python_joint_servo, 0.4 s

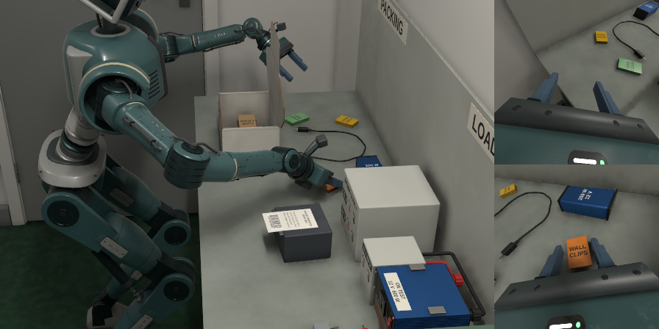R joints 79 61 -99 99 -113 18 17, 585 -225 24, 67 46 -58, 57 -82 0, 53. L joints 28 57 -15 88 -88 58 -50, 576 359 80, 64 -53 -55, -71 -69 -16, 68. Torso joints 260. Base. Camera 238 -1819 1013, 7 86 -50, 100 -8 0
right.servo_j([1.373, 1.059, -1.729, 1.728, -1.971, 0.320, 0.290])
right.gripper.move(0.053)
left.servo_j([0.493, 0.987, -0.257, 1.531, -1.535, 1.009, -0.870])
left.gripper.move(0.068)
torso.move(0.260)
base.move(0.000, 0.000, 0.000)

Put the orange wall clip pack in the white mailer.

right.servo_j([1.356, 1.049, -1.726, 1.713, -1.984, 0.307, 0.293])
